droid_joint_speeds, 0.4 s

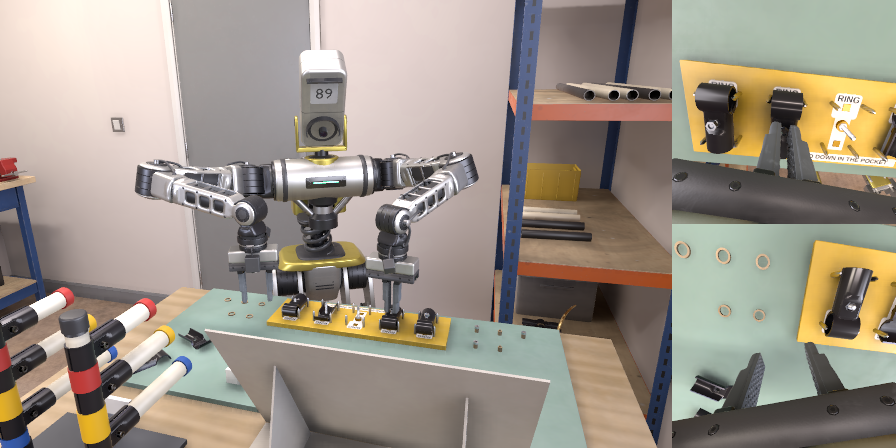R joints 109 53 -112 112 -81 80 64, 410 -220 87, 0 1 -100, 12 99 1, 48. L joints 102 20 -110 80 104 -76 22, 502 82 70, 0 0 -100, -57 -82 0, 9. Torso joints 402. Base. Camera 1484 -220 582, -94 17 -29, 18 98 -2

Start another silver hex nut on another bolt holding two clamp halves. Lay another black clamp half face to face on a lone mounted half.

[-0.04, 0.23, 0.02, -0.23, -0.04, 0.09, -1.40, 0.57, -0.09, 0.02, 0.13, -0.01, -0.10, -0.09, -2.23, 1.00, 0.001, 0.000, 0.000, 0.000]
